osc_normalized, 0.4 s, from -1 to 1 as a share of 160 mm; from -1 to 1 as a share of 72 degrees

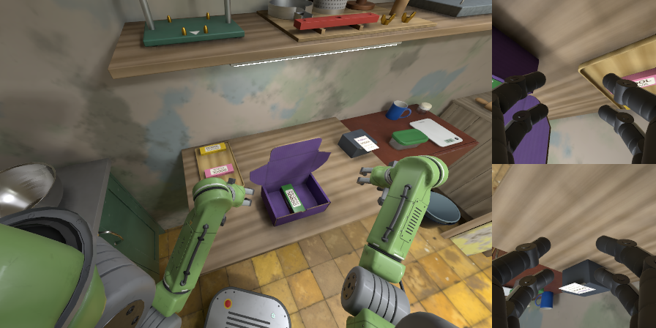R 580 -363 127, 52 -11 -85, 22 98 0, 43, tips 18 -30 147, 18 29 147, -18 29 147, -18 -30 147. L 436 115 120, 58 -7 -81, 11 99 -1, 55, tips 18 35 147, 18 -36 147, -18 -35 146, -18 35 146. Base. Camera 106 16 690, 63 13 -77, 20 -98 0

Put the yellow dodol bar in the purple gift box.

[0.004, -0.003, -0.003, 0.000, 0.000, 0.000, 0.31, 0.000, 0.000, 0.000, 0.000, 0.000, 0.000, 0.000, 0.000, 0.000, 0.000, 0.000, 0.000, 0.422, 0.391, -0.054, -0.003, -0.005, -0.211, 0.14, 0.000, 0.000, 0.000, 0.000, 0.000, 0.000, 0.000, 0.000, 0.000, 0.000, 0.000, 0.000, 0.000, 0.000, 0.000]
